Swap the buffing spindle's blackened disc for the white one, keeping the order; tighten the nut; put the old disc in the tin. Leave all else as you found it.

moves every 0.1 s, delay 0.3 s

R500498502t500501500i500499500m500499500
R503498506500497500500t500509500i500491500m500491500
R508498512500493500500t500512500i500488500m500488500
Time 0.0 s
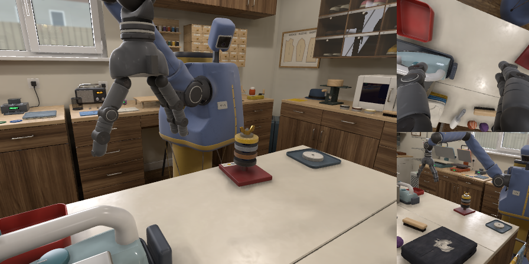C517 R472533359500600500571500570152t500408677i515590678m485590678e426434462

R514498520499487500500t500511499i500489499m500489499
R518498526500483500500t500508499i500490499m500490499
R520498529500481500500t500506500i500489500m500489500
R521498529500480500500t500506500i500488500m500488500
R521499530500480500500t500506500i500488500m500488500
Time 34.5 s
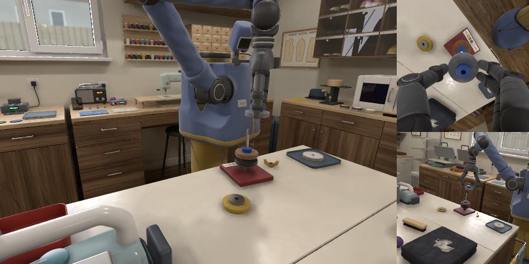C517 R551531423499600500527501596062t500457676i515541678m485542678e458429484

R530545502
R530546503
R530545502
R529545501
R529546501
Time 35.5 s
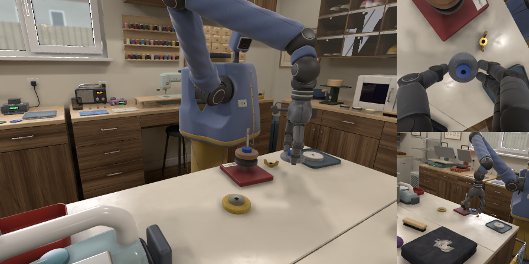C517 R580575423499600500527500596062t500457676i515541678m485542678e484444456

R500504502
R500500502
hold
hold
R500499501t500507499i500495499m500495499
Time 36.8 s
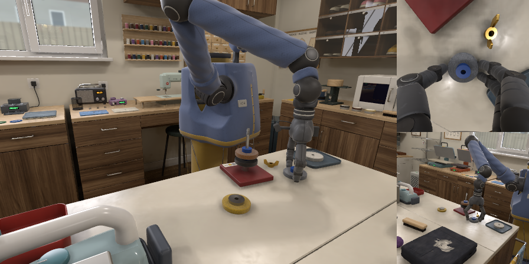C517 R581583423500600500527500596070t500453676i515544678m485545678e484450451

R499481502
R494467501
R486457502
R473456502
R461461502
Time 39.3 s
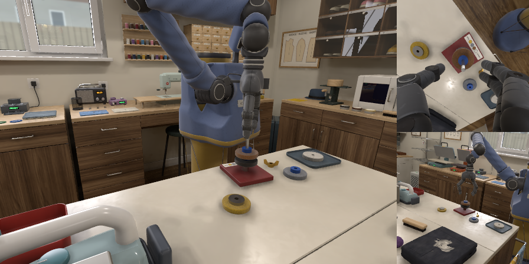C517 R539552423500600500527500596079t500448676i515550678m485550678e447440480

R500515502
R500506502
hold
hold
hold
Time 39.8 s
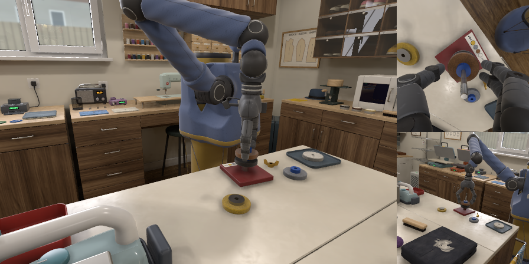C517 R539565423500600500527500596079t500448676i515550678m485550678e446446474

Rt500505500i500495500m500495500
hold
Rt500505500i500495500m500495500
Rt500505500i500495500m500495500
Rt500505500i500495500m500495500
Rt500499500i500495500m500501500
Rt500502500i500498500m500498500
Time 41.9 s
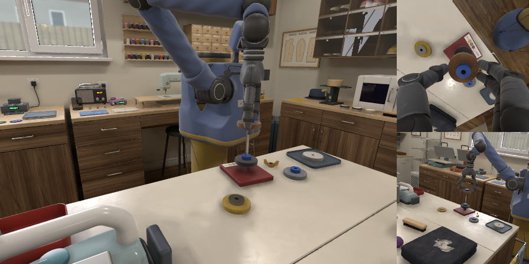C517 R541535422501600500527500596062t500457676i515541678m485542678e452432486

R518529477
R518542478
R518547478
R519548478
R519548478
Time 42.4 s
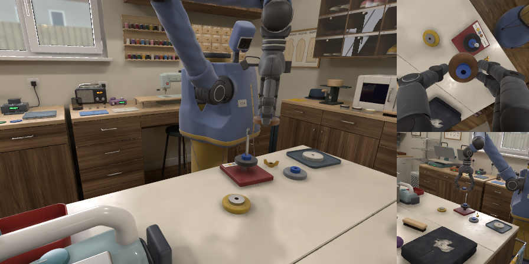C517 R551539409500600501527499596062t500457676i515541678m485542678e466432475

R519548478
R518548478
R515546482
R510541489
R505532496
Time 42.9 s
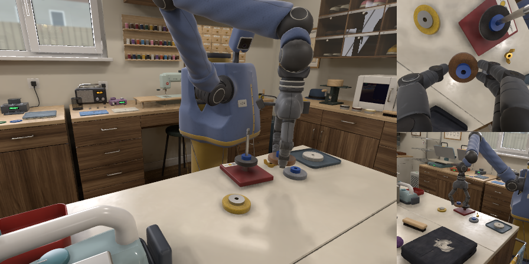C517 R561565396499600501527499596062t500457676i515541678m485542678e478443459

R502520500
R500509502
R500502502
hold
hold
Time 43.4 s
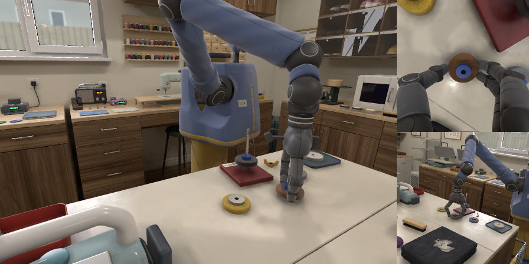C517 R565582392500600500527500596062t500457676i515541678m485542678e482450452

hold
R500499501t500505500i500496500m500496500
Rt500501500i500499500m500499500
Rt500499500i500502500m500502500
Rt500497500i500503500m500503500
Rt500497500i500504500m500504500
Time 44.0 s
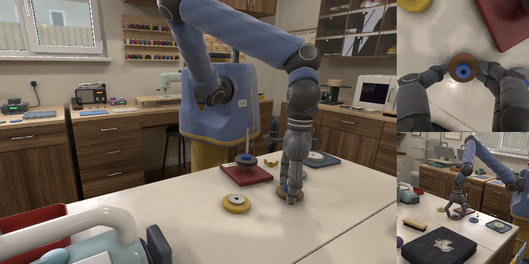C517 R565583392500600500527500596064t500456676i515542678m485543678e482450452

Rt500493500i500507500m500507500
Rm500505500
R500497502
R500491502
R499481502
R497467506
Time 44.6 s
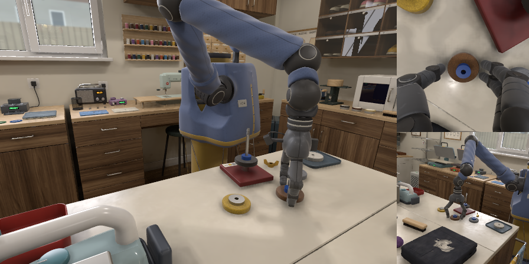C517 R565582392500600500527500596079t500448676i515550678m485550678e481450452

R492457512
R484456522
R477460530
R473464535
R472465536
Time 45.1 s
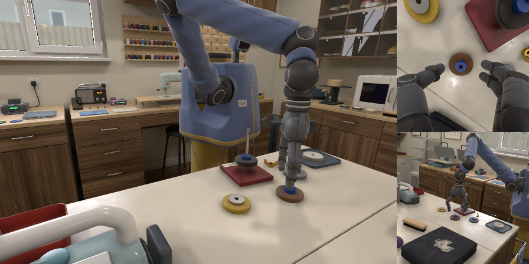C517 R561567396501600500527500596079t500448676i515550678m485550678e475443460

R473465536
R473465536
R475467533
R478471529
R484479522
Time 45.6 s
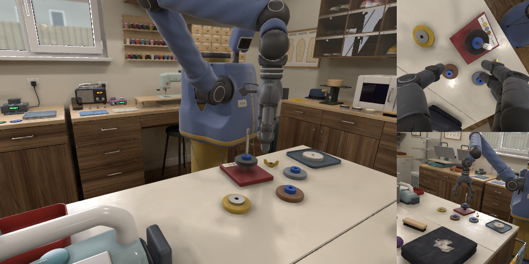C517 R547549414501600499527501596079t500448676i515550678m485550678e456437476

R490487514
R496494507
R499497503
hold
hold
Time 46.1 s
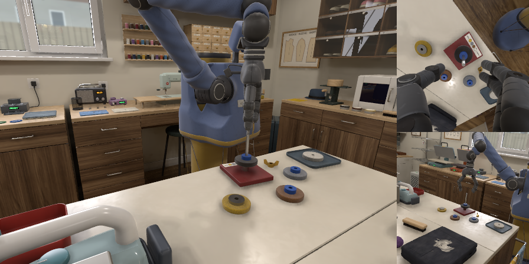C517 R540539423501600500527500596079t500448676i515550678m485550678e448435485

R500505502
R500513502
R500526501
R500537501
R500545501
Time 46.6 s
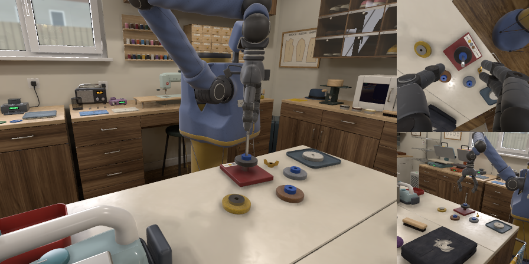C517 R539542423500600500527500596079t500448676i515550678m485550678e448436484

R500546501500500500500
R500541502
R500533502
R500521502
R500512502
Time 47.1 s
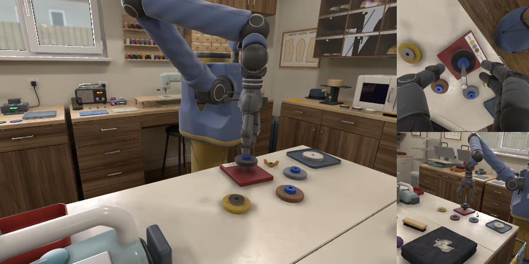C517 R539566423500600501527499596079t500448676i515550678m485550678e447446474

R500504502
hold
hold
hold
R500499501t500504500i500496500m500496500
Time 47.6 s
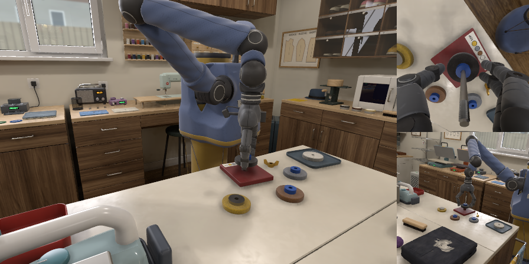C517 R539571423500600500527500596079t500448676i515550678m485550678e446449471

Rt500505500i500495500m500495500
Rt500505500i500495500m500495500
Rt500505500i500495500m500495500
Rt500505500i500495500m500495500
Rt500500501i500495500m500500499
Rt500502500i500499500m500498500
Rt500506499i500497499m500496499
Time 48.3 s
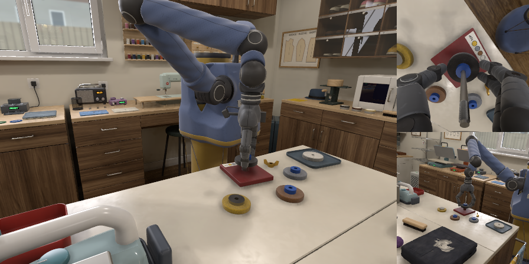C517 R539572423500600500527500596068t500454676i515544678m485545678e446449471

Rt500511498i500494499m500493499
Rt500511498i500493499m500492499
R500497501i500492499m500491499
R500490501t500510499i500491499
R500481502
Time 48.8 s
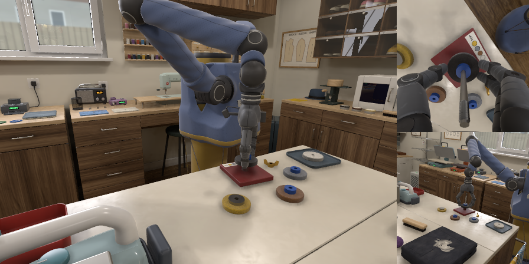C517 R539572423500600500527500596065t500456676i515543678m485544678e446449471

R501466502
R501454502
R501446501
R500444501
R499446500
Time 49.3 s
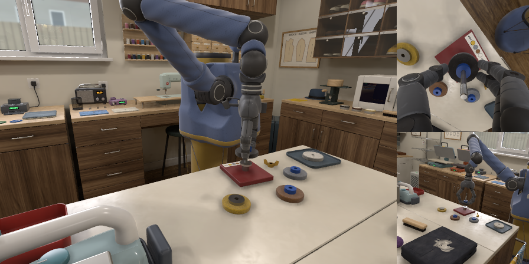C517 R539559423500600500527500596063t500457676i515541678m485543678e446444476

R495451499
R486460493
R476470487
R473490485
R475509486
